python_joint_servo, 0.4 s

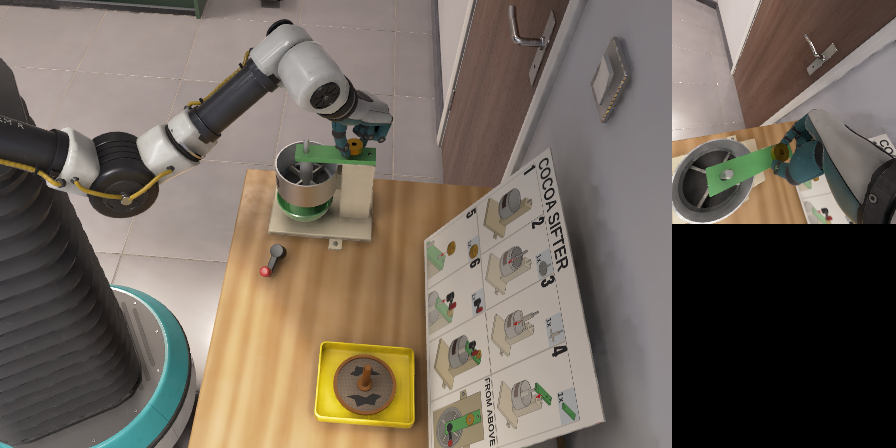R joints 42 6 82 13 -88 -14, 624 -251 189, -1 -3 -100, 97 25 -1, 12, tips 15 27 124, 15 64 125, 6 44 63, -10 42 56, -22 42 51. Torso joints 404. Base. Camera 244 -880 924, 30 53 -79, 90 -44 4
arm.servo_j([0.738, 0.103, 1.433, 0.232, -1.541, -0.242])
arm.gripper.move(0.012)
arm.move_thumb(0.015, 0.027, 0.124)
arm.move_index(0.015, 0.064, 0.125)
arm.move_middle(0.006, 0.044, 0.063)
arm.move_ring(-0.010, 0.042, 0.056)
arm.move_little(-0.022, 0.042, 0.051)
torso.move(0.404)
base.move(0.000, 0.000, 0.000)

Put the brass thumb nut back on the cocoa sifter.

arm.servo_j([0.735, 0.104, 1.433, 0.233, -1.537, -0.243])
arm.gripper.move(0.000)
arm.move_thumb(0.015, 0.033, 0.123)
arm.move_index(0.016, 0.059, 0.124)
arm.move_little(-0.021, 0.041, 0.052)
